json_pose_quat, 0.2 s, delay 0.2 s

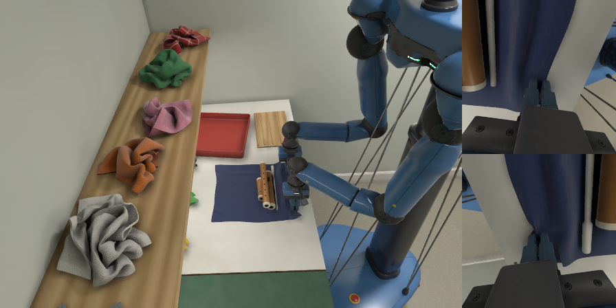R 296 -257 773, 0 0 -100, 99 -16 0, 7. L 332 -56 773, 0 0 -100, -99 17 0, 8. Base. Camera 630 750 1855, -6 -73 -68, -98 16 -8
{"right": {"position": [0.296, -0.257, 0.773], "rotation": [0.000, 0.763, 0.646, 0.001], "gripper": 0.007}, "left": {"position": [0.332, -0.056, 0.773], "rotation": [0.002, 0.643, -0.765, 0.001], "gripper": 0.008}, "base": [0.000, 0.000, 0.000]}

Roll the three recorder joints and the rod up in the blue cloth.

{"right": {"position": [0.297, -0.258, 0.776], "rotation": [0.001, 0.763, 0.646, 0.000]}, "left": {"position": [0.333, -0.056, 0.776], "rotation": [0.001, 0.645, -0.765, 0.000], "gripper": 0.007}}
